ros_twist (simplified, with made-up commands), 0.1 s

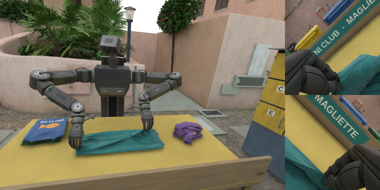R 583 -162 826, 19 2 -98, 98 8 19, 0, tips 13 33 105, 18 45 106, 3 44 106, -11 39 102, -24 40 92. L 531 188 876, 29 0 -96, -96 -2 -29, 0, tips 12 -35 105, 18 -44 106, 3 -41 106, -11 -38 103, -24 -40 92. Base. Camera 1211 4 1329, -92 21 -32, 19 98 7

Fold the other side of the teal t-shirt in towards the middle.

right_twist: {linear: {x: -0.025, y: -0.001, z: -0.025}, angular: {x: -0.02, y: -0.04, z: 0.07}}
right_gripper: {position: 0.000}
right_thumb: {thumb_x: 0.000, thumb_y: 0.000, thumb_z: 0.000}
right_index: {index_x: 0.000, index_y: 0.000, index_z: 0.000}
right_middle: {middle_x: 0.000, middle_y: 0.000, middle_z: 0.000}
right_ring: {ring_x: 0.000, ring_y: 0.000, ring_z: 0.000}
right_little: {little_x: 0.000, little_y: 0.000, little_z: 0.000}
left_twist: {linear: {x: -0.086, y: -0.003, z: -0.076}, angular: {x: -0.01, y: -0.13, z: -0.04}}
left_gripper: {position: 0.000}
left_thumb: {thumb_x: 0.000, thumb_y: 0.000, thumb_z: 0.000}
left_index: {index_x: 0.000, index_y: 0.000, index_z: 0.000}
left_middle: {middle_x: 0.000, middle_y: 0.000, middle_z: 0.000}
left_ring: {ring_x: 0.000, ring_y: 0.000, ring_z: 0.000}
left_little: {little_x: 0.000, little_y: 0.000, little_z: 0.000}
cmd_vel: {linear: {x: 0.000, y: 0.000}, angular: {z: 0.00}}
